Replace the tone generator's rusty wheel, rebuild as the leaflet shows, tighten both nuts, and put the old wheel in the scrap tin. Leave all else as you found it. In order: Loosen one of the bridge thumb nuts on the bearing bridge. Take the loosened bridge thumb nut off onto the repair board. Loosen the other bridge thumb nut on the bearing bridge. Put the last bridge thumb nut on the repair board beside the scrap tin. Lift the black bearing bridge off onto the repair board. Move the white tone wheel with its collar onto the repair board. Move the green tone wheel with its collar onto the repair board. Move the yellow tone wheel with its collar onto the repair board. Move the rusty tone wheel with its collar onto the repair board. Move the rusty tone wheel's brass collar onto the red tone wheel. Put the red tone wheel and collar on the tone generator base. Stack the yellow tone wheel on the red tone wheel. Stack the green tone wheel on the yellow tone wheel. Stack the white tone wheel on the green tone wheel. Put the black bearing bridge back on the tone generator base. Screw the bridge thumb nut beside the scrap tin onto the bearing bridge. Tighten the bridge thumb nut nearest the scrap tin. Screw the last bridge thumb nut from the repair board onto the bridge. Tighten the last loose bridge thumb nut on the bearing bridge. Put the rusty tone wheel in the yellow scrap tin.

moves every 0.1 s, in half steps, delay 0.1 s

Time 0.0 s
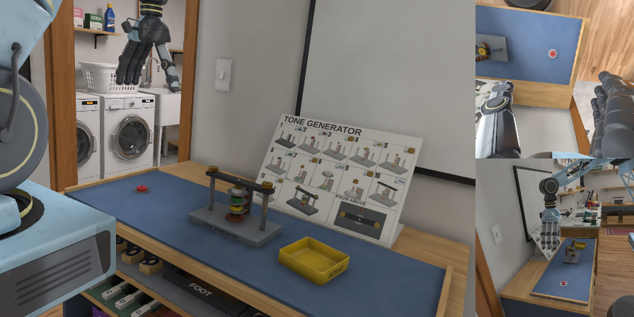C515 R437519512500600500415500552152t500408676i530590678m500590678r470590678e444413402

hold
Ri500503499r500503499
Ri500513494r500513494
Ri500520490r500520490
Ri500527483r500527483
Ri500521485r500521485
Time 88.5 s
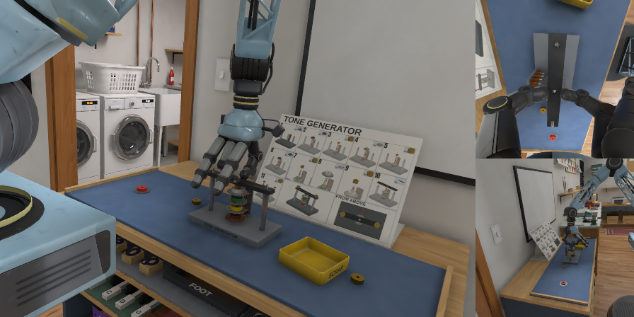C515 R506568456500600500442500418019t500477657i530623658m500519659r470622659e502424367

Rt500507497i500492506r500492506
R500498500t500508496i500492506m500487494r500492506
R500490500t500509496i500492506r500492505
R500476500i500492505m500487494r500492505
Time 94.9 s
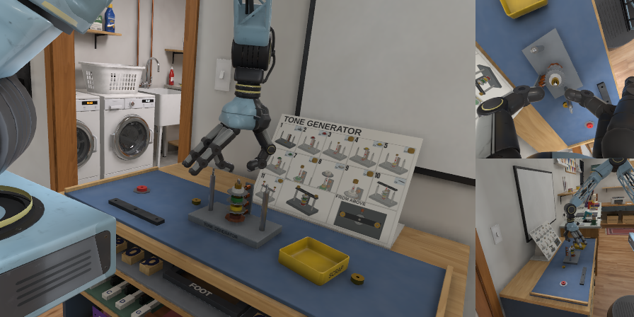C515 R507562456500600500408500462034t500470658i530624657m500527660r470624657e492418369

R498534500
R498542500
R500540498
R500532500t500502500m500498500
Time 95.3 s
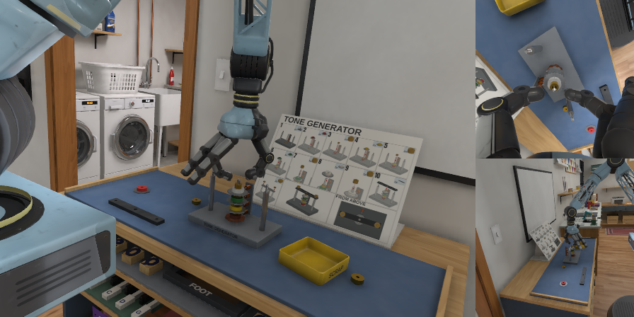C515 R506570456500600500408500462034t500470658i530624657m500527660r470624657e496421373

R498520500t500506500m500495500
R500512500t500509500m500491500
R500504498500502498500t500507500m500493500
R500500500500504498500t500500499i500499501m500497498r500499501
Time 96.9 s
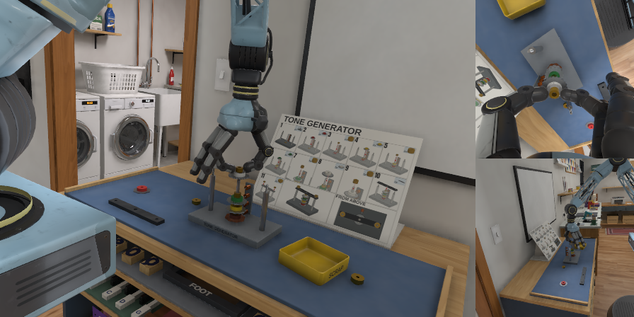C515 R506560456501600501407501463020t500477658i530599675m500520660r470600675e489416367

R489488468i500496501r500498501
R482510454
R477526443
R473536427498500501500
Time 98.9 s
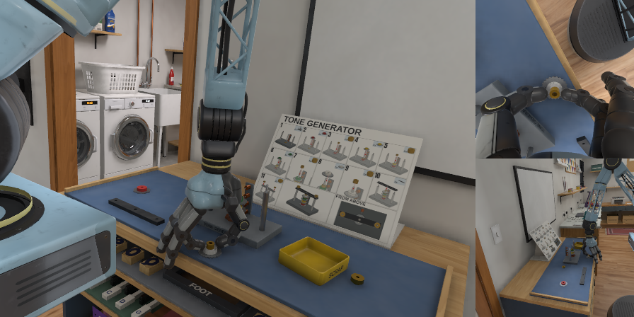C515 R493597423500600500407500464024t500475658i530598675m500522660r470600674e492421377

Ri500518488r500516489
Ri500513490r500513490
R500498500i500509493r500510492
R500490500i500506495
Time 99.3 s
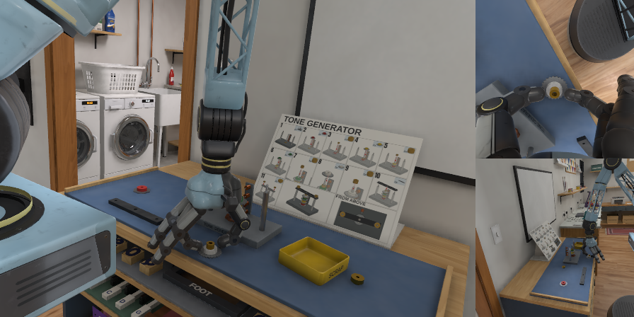C515 R493597423500600500407500464033t500471658i530620661m500527660r470620661e492421377

R500480500r500503497
R501460502r500502499
R504442509i500501499
R509426523
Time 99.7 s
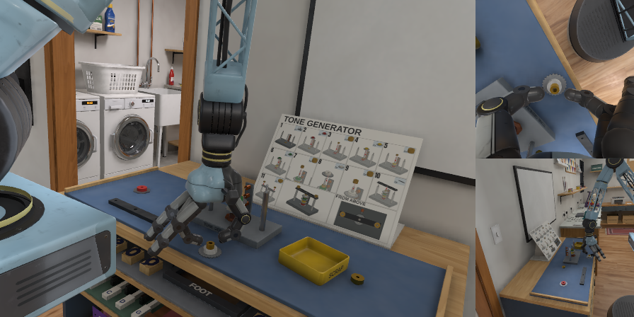C515 R493590423500600500407500464034t500470658i530624657m500527660r470625657e489416370

R515420541
R522426559500498500500
R530438571
R534450580
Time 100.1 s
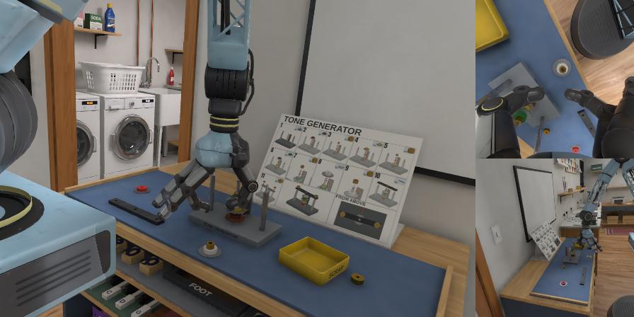C515 R497574433501600500407501463034t500470658i530625657m500527660r470625657e485413363

R533458582500498502500
R529466575
R523472564
R517478548
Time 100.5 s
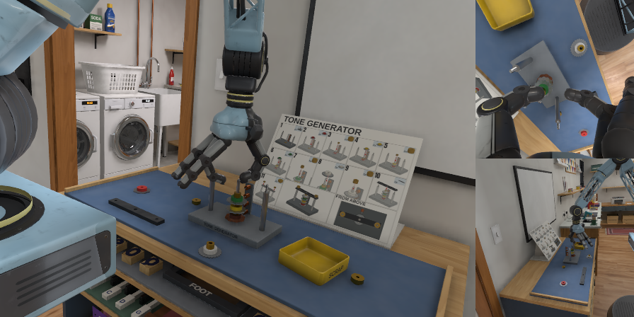C515 R504565450500600499407499462034t500470658i530625657m500527660r470625657e490416368

R513484532
R508492518
R505496512
hold
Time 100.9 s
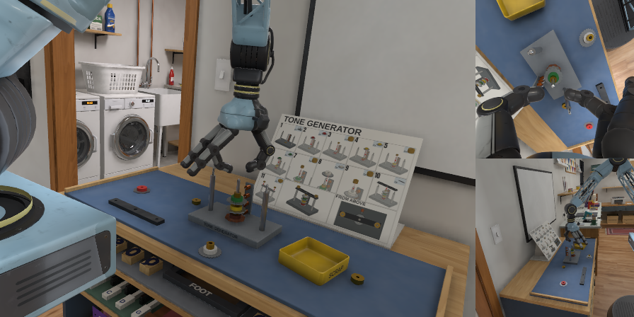C515 R506562456500600499407499462034t500470658i530625657m500527660r470625657e491418369

hold
hold
R500506500
R500518500
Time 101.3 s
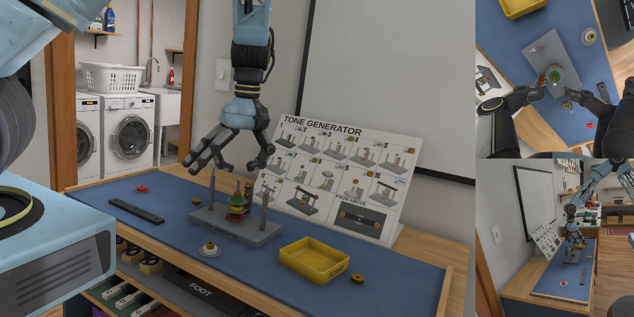C515 R506562456500600500407500462034t500470658i530625657m500527660r470625657e491418370

R499534498e518516511
R499548498e523520516
R500554500e523522524
R500550502e518520525
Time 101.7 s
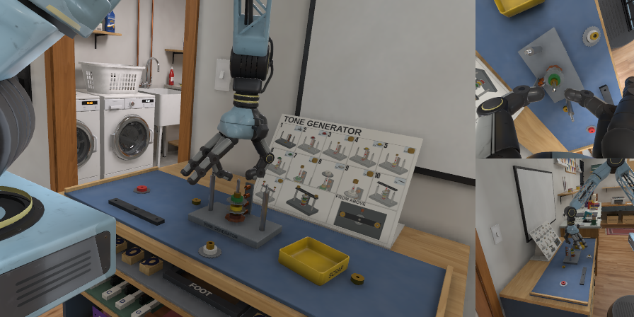C515 R506570456500600500407500462034t500470658i530625657m500527660r470625657e496422374

R498540500500500498500e516516518
R499530498t500502500m500498500e509512513
R500520500t500506500m500494500e506508510
R500510500t500509500m500491500e503504505
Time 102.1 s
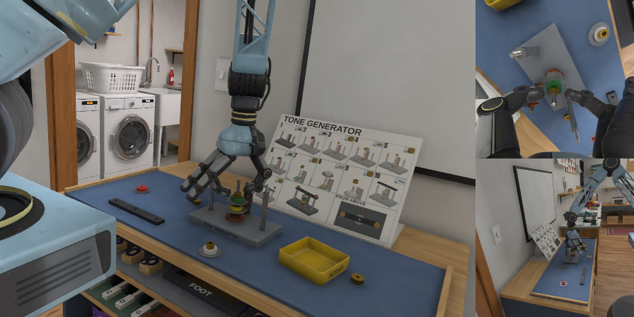C515 R506579456500600500407500462032t500471658i530625657m500526660r470625657e499425377

R500502500t500510500m500495500e500498502
R500500500502502500500m500494500
Rt500498499i500499501m500496498r500499501
R498502500500502500500t500499497i500495505m500493496r500496504
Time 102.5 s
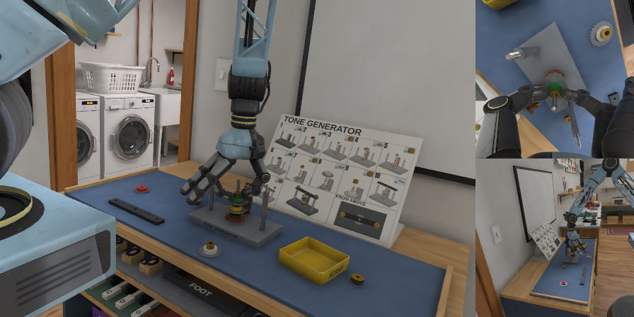C515 R506579456500600501407500463021t500477659i530625657m500522661r470625657e499425377

Rt500501496i500493506m500490494r500493506
R500500500t500503497i500493506m500492496r500491507
Rt500506497i500492506m500491497r500491507
Ri500492506m500492498r500494504
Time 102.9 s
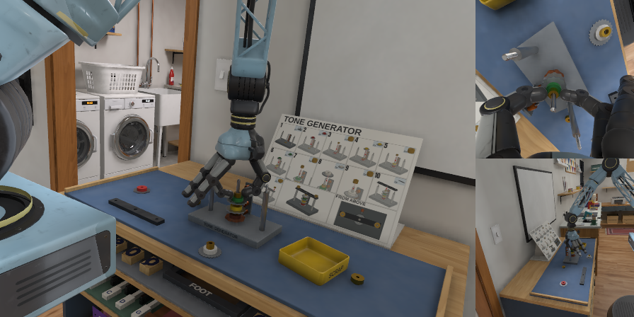C515 R506579456500600500407500463020t500475657i530618663m500519659r470613666e499425378

R502492500t500505498i500492506r500497502
R502480500i500492505m500492497
R500460500i500493504
R500438500
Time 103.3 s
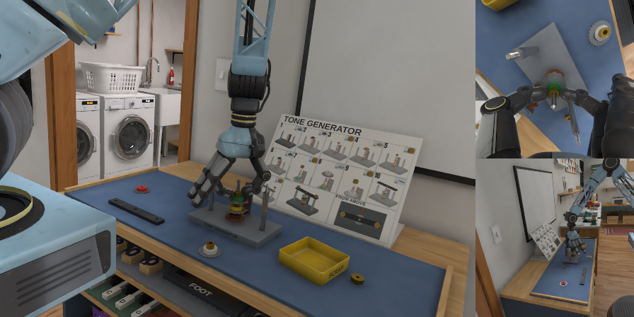C515 R506576456500600500407500463020t500476657i530607671m500519660r470605672e497423375

R500426498i500494503
R499426498i500494503r500502498
R497438497i500494503
R493452494i500495502
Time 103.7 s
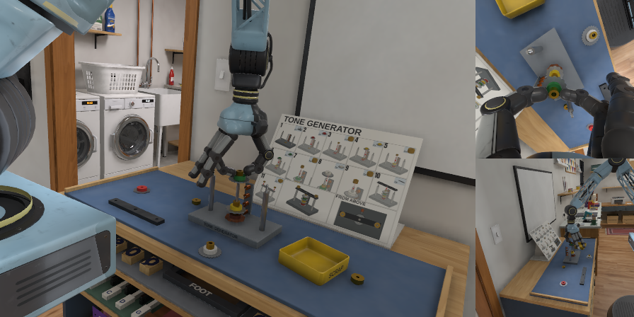C515 R506561456501600501407501463020t500476657i530600674m500519660r470604673e490416368

R485476486
R475498477i500497501
R461516466
R451528457
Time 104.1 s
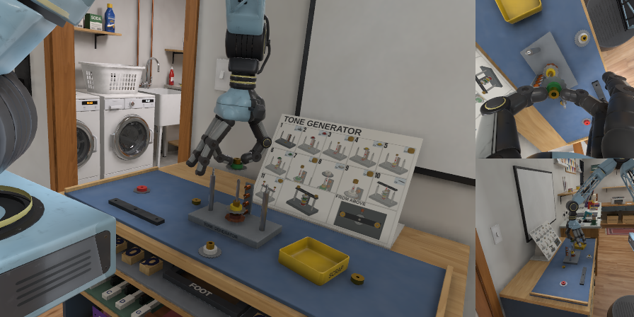C515 R502558452501600501407501463020t500476657i530595676m500519660r470601674e485413365

R441536446
R436542441
R434550440
R439558446500498502500
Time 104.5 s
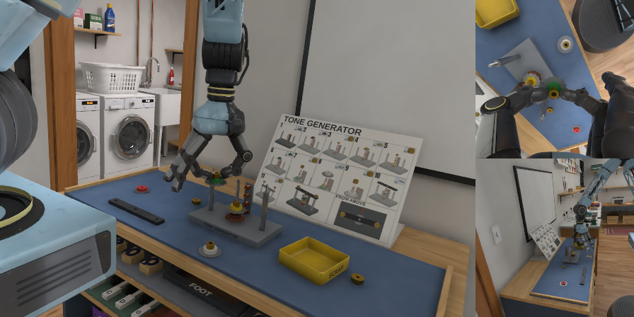C515 R489566440501600500407501464020t500476657i530595676m500519660r470601674e479410364

R457572458
R471586474
R486586488
R497576497
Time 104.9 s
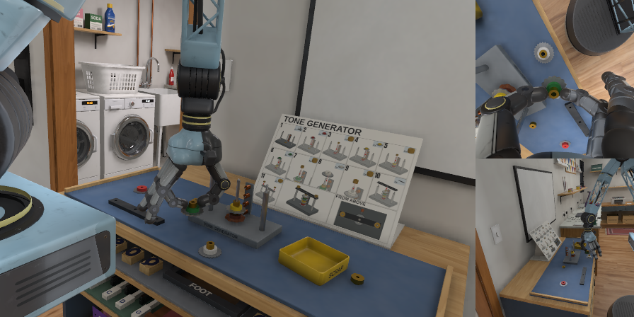C515 R480583432500600500407500463020t500476657i530595676m500519660r470601674e483415376

R499558498t500506498m500490495
R500542500t500505498m500491496r500506497
R500526500t500502499m500496498r500503499
R500514500t500500499m500501500r500499500
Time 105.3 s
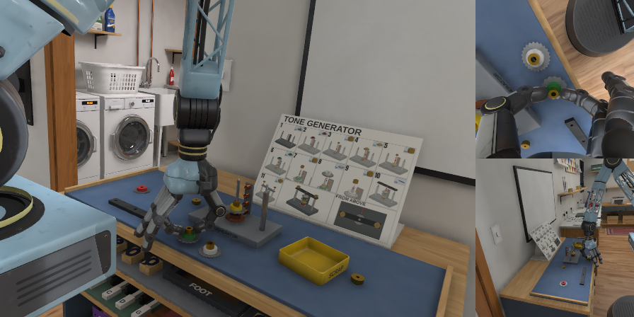C515 R480595432500600500407500463020t500476658i530595676m500519660r470604673e486420386

R500506500t500499499r500497502
R500502500500502498500m500502500
Rt500498500
Rt500497500i500505497m500504500r500506496
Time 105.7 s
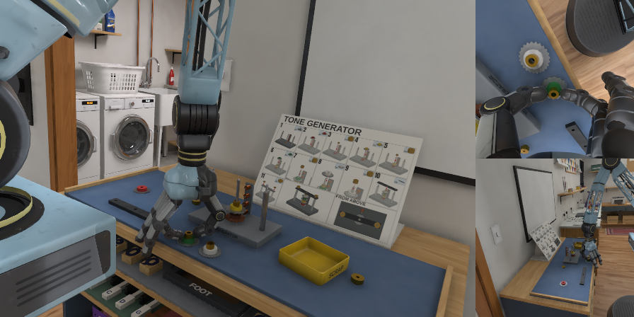C515 R480597432500600500407500464022t500475657i530595676m500520660r470601675e485421387

Rt500494501i500511494m500507500r500509494
Rt500495501i500519489r500515489
Rt500498501i500518489r500513491
R500498500i500513492r500518486
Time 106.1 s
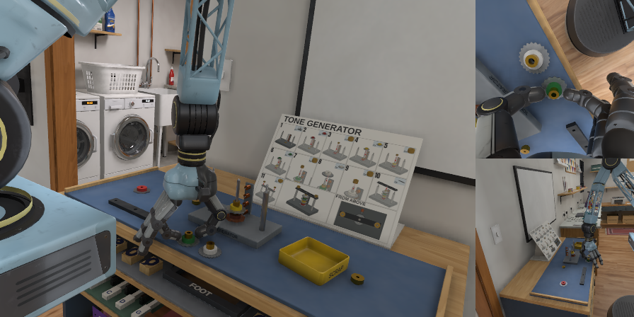C515 R480597432500600500407501464033t500470658i530610668m500527660r470607671e485421387

R500492500i500509493
R500482500i500507494r500510492
R502462500r500509492
R503442503i500504497r500505496
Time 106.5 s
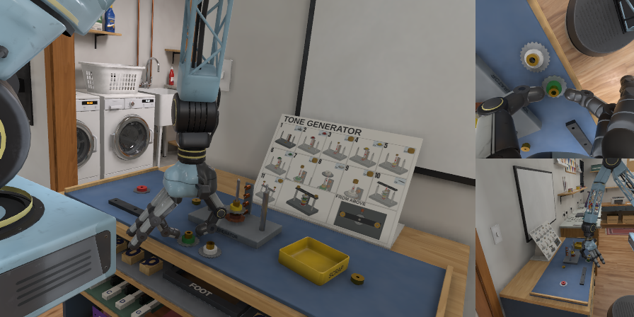C515 R480594432501600500407501464034t500470658i530622659m500527660r470620661e485418383

R514426512r500504497
R524418520
R537420532
R549428545500498502500
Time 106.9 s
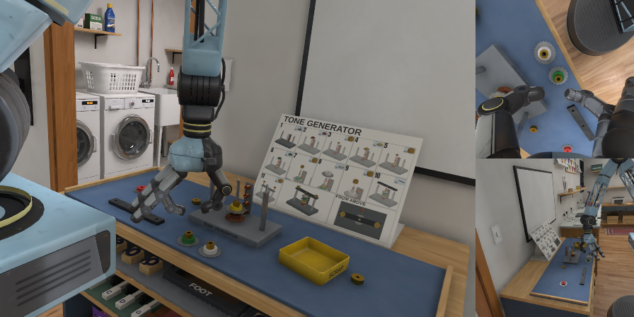C515 R484577435501600501407501464034t500470658i530625657m500527660r470624658e481412369

R560442556
R567456562
R564468559500498500500
R557478553e537524509
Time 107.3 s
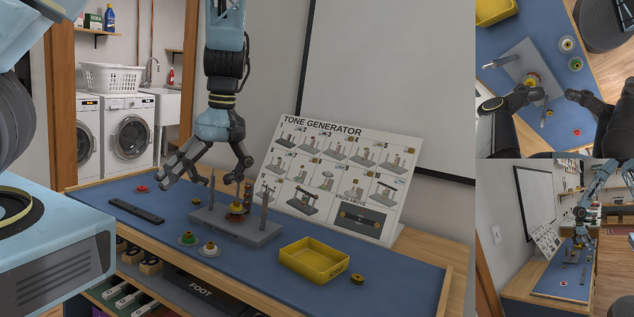C515 R497565447500600500407500463034t500470658i530625657m500527660r470624658e486414367

R546484540e529520507
R532488529e519512507
R518492517
R512496511
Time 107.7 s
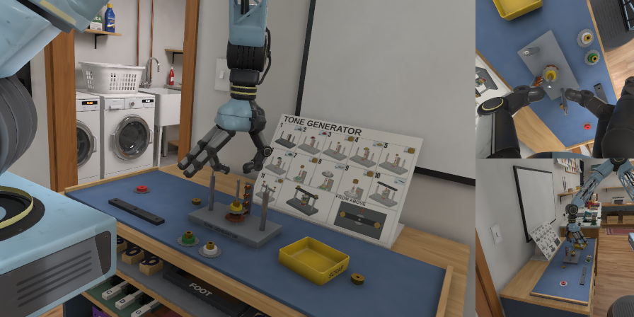C515 R505562455500600500408500462034t500470658i530625657m500527660r470624658e492417368

hold
hold
hold
R500508500
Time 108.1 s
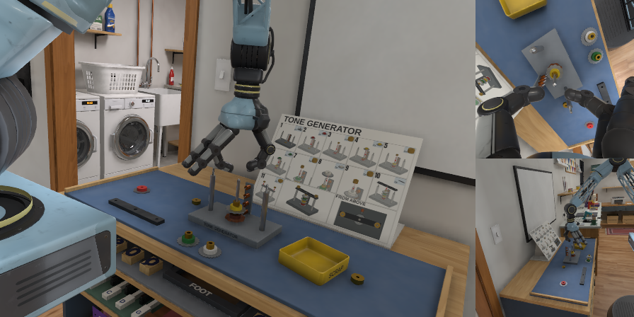C515 R506562456500600500408500462034t500470658i530625657m500527660r470624658e492418369

R500522500
R500544500
R500562500
R500572500
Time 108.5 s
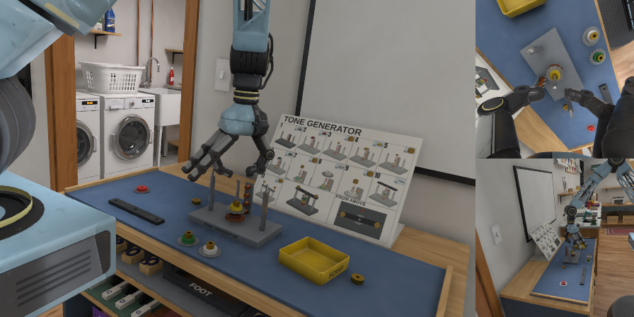C515 R506569456500600500407500462034t500470658i530625657m500527660r470624658e496421373

R498570500
R498556500
R500540498t500502500m500498500
R500524498t500505500m500494500
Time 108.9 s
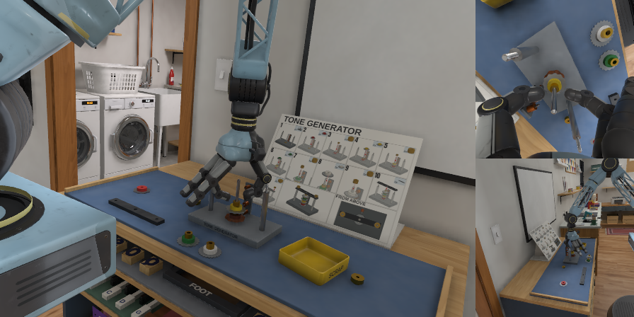C515 R506582456500600500407500462034t500470658i530625657m500527660r470624658e500427379

R500512500t500509500m500491500
R500504500t500510500m500494500
R500500500500504500500t500504500m500494500
Rt500498498m500497498
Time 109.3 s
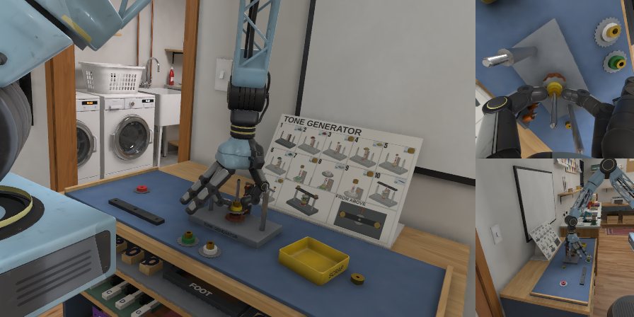C515 R506585456500600500407500462021t500477659i530625657m500522661r470624658e501428380

R500502500t500499497i500497502m500493496r500499501
Ri500495505m500495497r500496504
Rt500503498i500493506m500494498r500494505
Ri500492506m500494498r500493505
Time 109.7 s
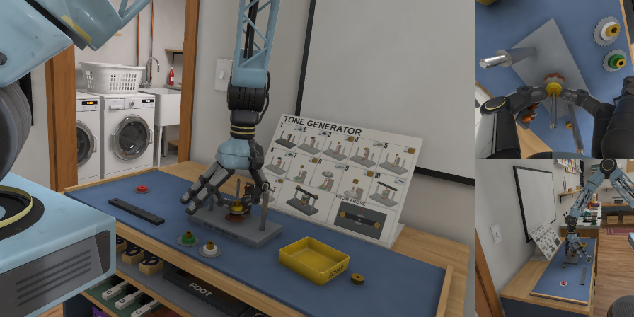C515 R506585456500600500407500464021t500475657i530621660m500519659r470621660e501428381

Rt500504499i500492506m500493498r500493505
R500490500t500505498i500492506m500492497r500492506
R500478500i500492505m500491497r500492505
R500458500t500506498i500492505m500490496r500492505
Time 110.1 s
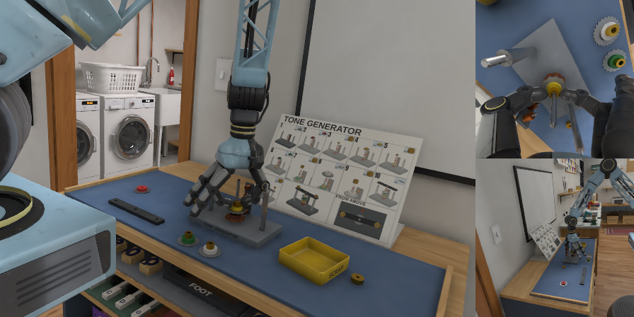C515 R506584456500600500407500464020t500476658i530611668m500519660r470612667e500427379

R500438500i500492505r500492505
R500418498i500492504r500492505
R500410498i500494503r500492504
R500420500i500495502r500495502
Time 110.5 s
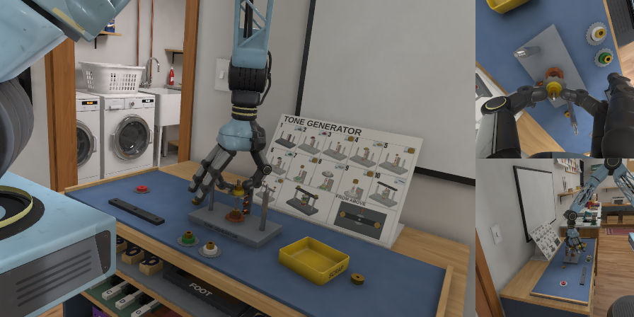C515 R506569456500600501407501464020t500476658i530601674m500519661r470602673e493419371

R500438498i500495502r500497501
R501458488r500496501
R498476475
R499498461
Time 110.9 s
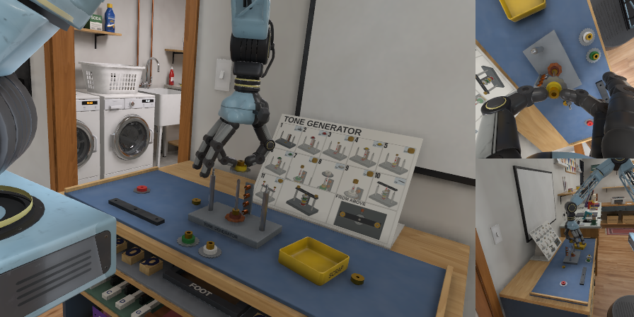C515 R506557454500600500407501464019t500476658i530596676m500519661r470595676e488414365

R500516451
R502530435
R500538418
R498542409500498500500
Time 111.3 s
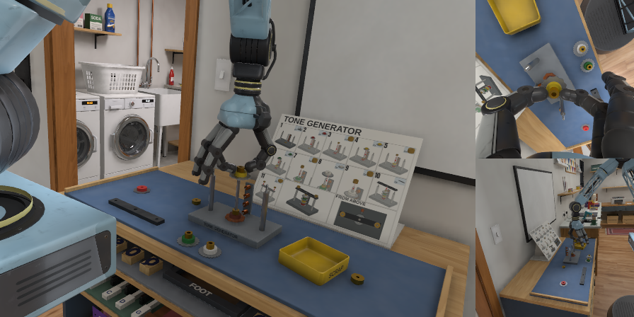C515 R506562442500600500407500464019t500476658i530595676m500519661r470594676e485412359

R500544407
R502546410
R501548414
R500562432
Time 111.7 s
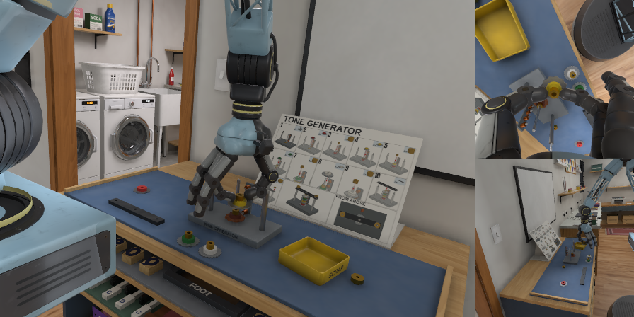C515 R506572422500600501407501463019t500476658i530595676m500519661r470594676e485411353

R501576455
R501580478
R498572491
R498556500
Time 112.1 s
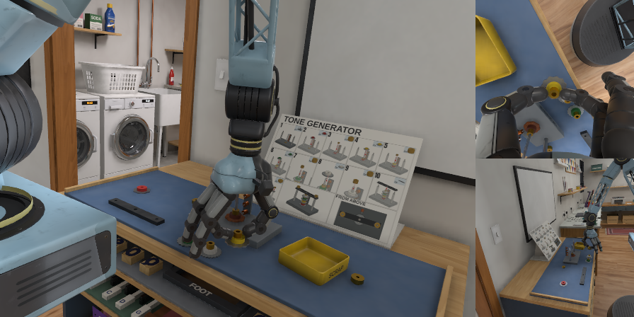C515 R507588413500600501407500463019t500476658i530595676m500519661r470594676e495418360

R500542502t500504497m500492496
R502526500t500502499m500497499
R500514500t500499500m500501500
hold
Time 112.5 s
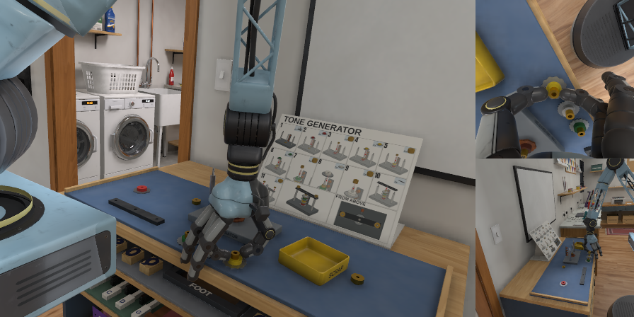C515 R507596413500600500407500463020t500476658i530595676m500519661r470594676e498421367

R500500500500502500500t500499500
R500500500t500498500m500502500
Rt500497500i500504498m500504500r500504498
Rt500494500i500511494m500507500r500511495
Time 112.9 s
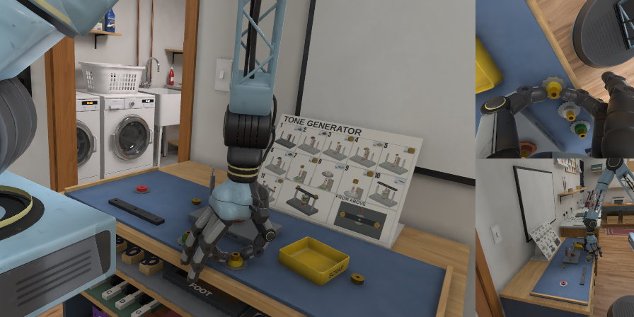C515 R507597413500600501407500464023t500475658i530595676m500520661r470594676e498421367

Ri500517491m500507500r500519490
Rt500497500i500516490r500516490
Rt500499500i500515490r500515490
Ri500512491r500511492
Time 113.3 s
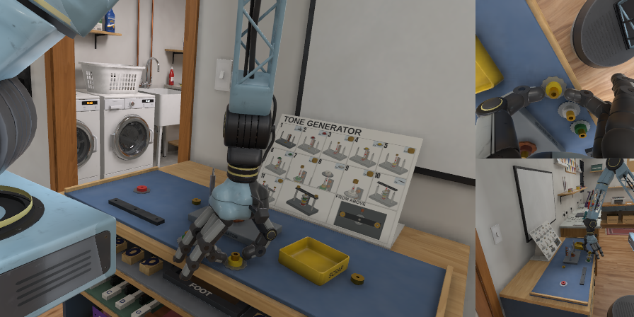C515 R506597413500600500407500464034t500470658i530613666m500528661r470613666e498421367

R500492500i500509493m500500499r500508494
R500482500r500505496
R500462502
R500442508r500502498
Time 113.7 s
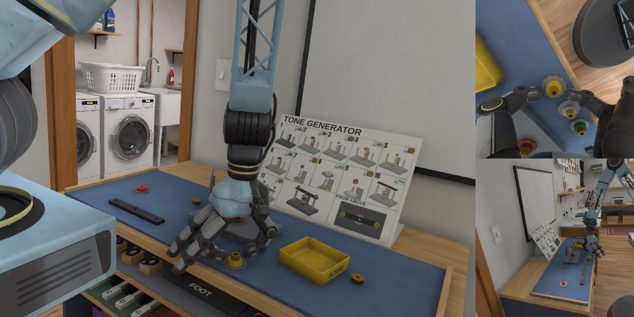C515 R506594413500600500407500464035t500470658i530623658m500528660r470624658e496419363

R499424520i500501499
R499414537
R499418555
R500428574
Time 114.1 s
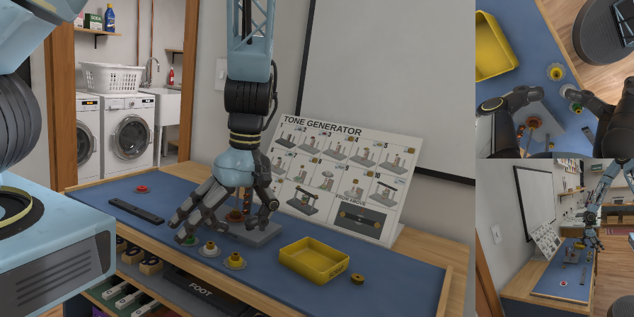C515 R506577419501600501407501464035t500470658i530624657m500528660r470624657e486412355

R501442587500498500500e499502512
R499452595
R499458595
R500462591500498502500
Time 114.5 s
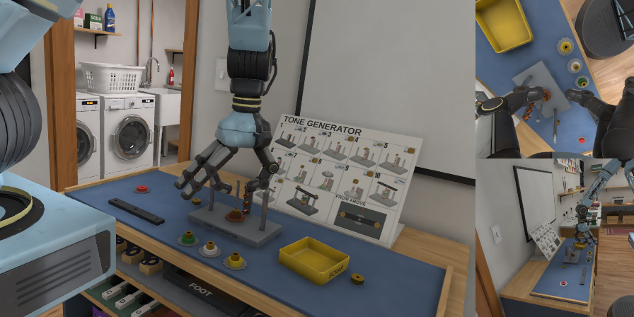C515 R506564438501600500407501463035t500470658i530624657m500528660r470625657e487413360

R500470576
R502480558
R500496541
R499510529
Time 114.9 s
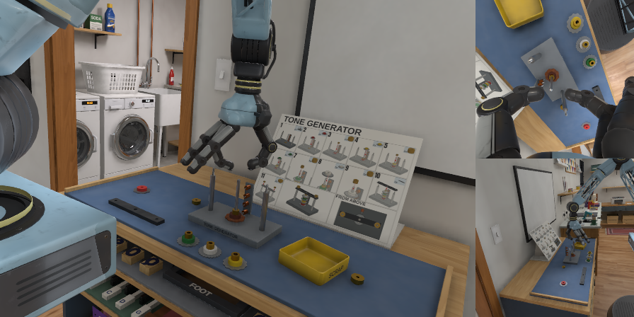C515 R506558453500600500408500462035t500470658i530624657m500528660r470625657e490416366

R500516516
R500514506
R500508500
hold
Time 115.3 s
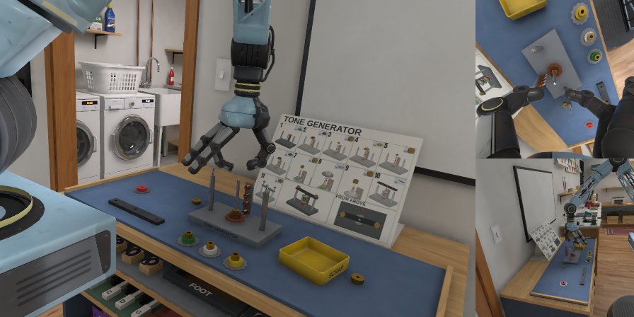C515 R506562456500600500407500462035t500470658i530624657m500528660r470625657e492418369

hold
R500508500
R500520500
R500538500
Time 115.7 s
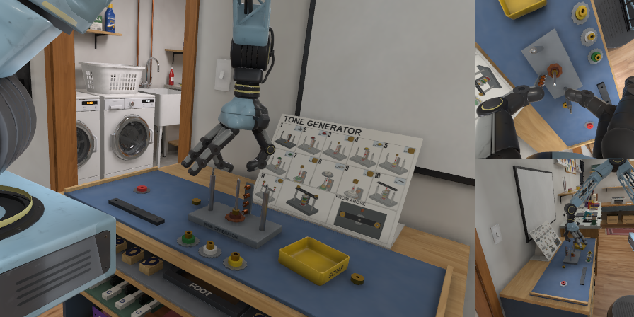C515 R506563456500600500407500462035t500470658i530624657m500528660r470625657e493419370

R500554500
R500570500
R500580502
R500576500
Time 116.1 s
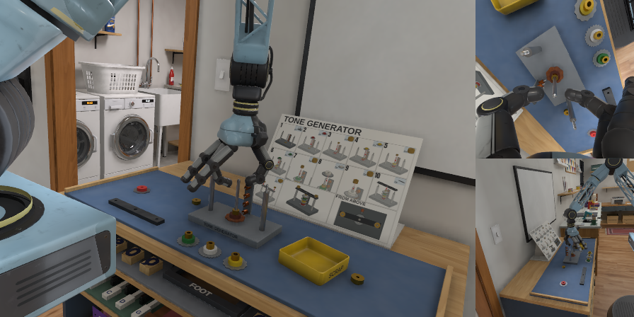C515 R506576456500600500407500462035t500470658i530624657m500528660r470625657e499425377

R500562500
R499544498
R500532498t500502500m500499500
R500520500t500505500m500495500
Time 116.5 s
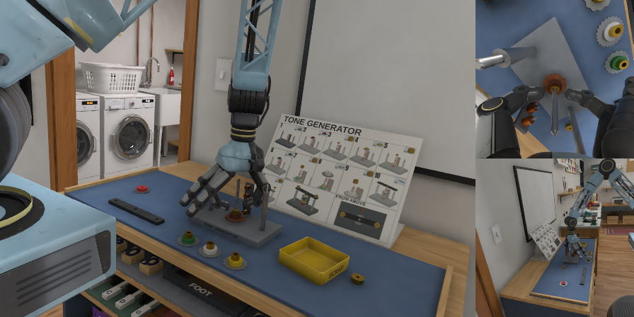C515 R506589456500600500407500462035t500470658i530624657m500528660r470625657e503431383

R500510500t500509500m500492500
R500504500500502498500t500511500m500490500
Rt500500499i500499501m500499499r500499501
R500500500500502500500t500500498i500495504m500496498r500495504
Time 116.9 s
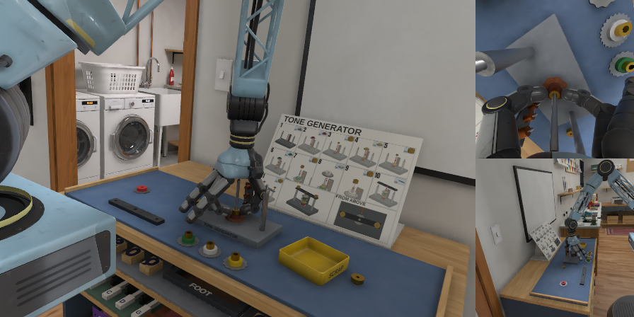C515 R506591456501600500407500463021t500477659i530624657m500522660r470625657e502431384

Rt500502497i500493506m500493496r500493506
Ri500492506m500494498r500492506
Rt500505498i500492506m500492497r500492506
R500498500i500492506r500492506
